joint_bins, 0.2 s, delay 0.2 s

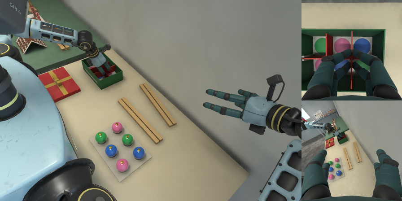R joints 52 49 -20 89 -66 88 -118, 520 -197 355, 14 88 -46, 91 -29 -30, 112, tips 19 -66 131, 19 66 131, -19 66 131, -19 -66 131. L joints 84 87 -106 109 -109 52 -61, 458 427 55, 34 2 -94, 0 -100 -2, 0, tips 19 7 130, 19 -7 130, -19 -6 131, -19 7 131. Torso joints 698. Base. Camera 103 -323 743, 46 48 -75, 77 -63 7

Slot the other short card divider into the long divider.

128 128 128 128 128 128 128 255 128 128 128 128 128 128 128 128 128 128 128 128 126 127 127 127 127 125 129 0 128 128 128 128 128 128 128 128 128 128 128 128 128 128 128 128
